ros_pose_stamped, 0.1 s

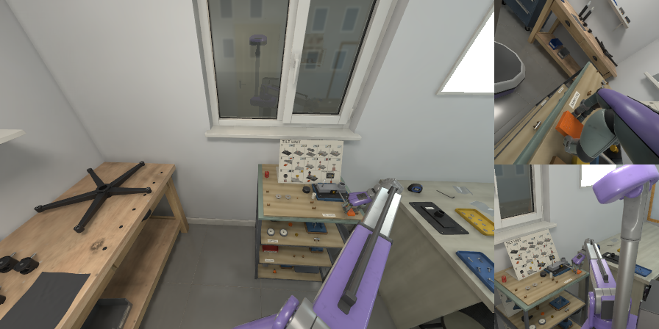R 482 -534 57, 16 -4 -99, 27 96 0, 31, tips 15 23 122, 23 69 123, 7 69 123, -8 29 64, -17 31 57. Base. Camera 41 149 798, 79 -18 -59, -23 -97 0
pose: {position: {x: 0.4818, y: -0.5343, z: 0.0570}, orientation: {x: 0.134, y: 0.988, z: -0.008, w: 0.080}}
gripper: {position: 0.0308}
thumb: {thumb_x: 0.0153, thumb_y: 0.0233, thumb_z: 0.1219}
index: {index_x: 0.0235, index_y: 0.0687, index_z: 0.1232}
middle: {middle_x: 0.0070, middle_y: 0.0693, middle_z: 0.1230}
ring: {ring_x: -0.0077, ring_y: 0.0286, ring_z: 0.0644}
little: {little_x: -0.0170, little_y: 0.0311, little_z: 0.0567}
base: {forward: 0.0000, left: 0.0000, turn_left: 0.000}

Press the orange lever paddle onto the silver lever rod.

pose: {position: {x: 0.4825, y: -0.5357, z: 0.0589}, orientation: {x: 0.131, y: 0.988, z: -0.007, w: 0.080}}
gripper: {position: 0.0162}
thumb: {thumb_x: 0.0169, thumb_y: 0.0432, thumb_z: 0.1159}
index: {index_x: 0.0219, index_y: 0.0560, index_z: 0.1204}
middle: {middle_x: 0.0065, middle_y: 0.0607, middle_z: 0.1204}
ring: {ring_x: -0.0079, ring_y: 0.0288, ring_z: 0.0633}
little: {little_x: -0.0165, little_y: 0.0311, little_z: 0.0573}
base: {forward: 0.0000, left: 0.0001, turn_left: 0.000}
